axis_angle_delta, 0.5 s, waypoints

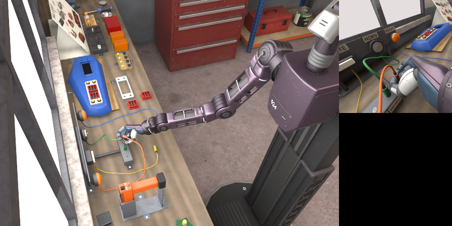R 615 -287 890, 75 40 -53, 47 -88 -1, 0, tips 17 31 88, 15 49 91, 6 38 53, -9 36 47, -18 35 43. Base. Camera 728 550 2039, -24 -61 -75, -94 33 3

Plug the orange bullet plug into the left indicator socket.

position: -0.5 0.2 -1.5; rotation: 0.35 0.94 -0.01 1.0; thumb: 0.1 1.8 -1.1; index: 0.5 -2.0 -1.5; middle: 0.0 0.0 0.0; ring: 0.0 -0.1 0.0; little: 0.0 0.0 0.0
base: 0.0 0.0 0.0
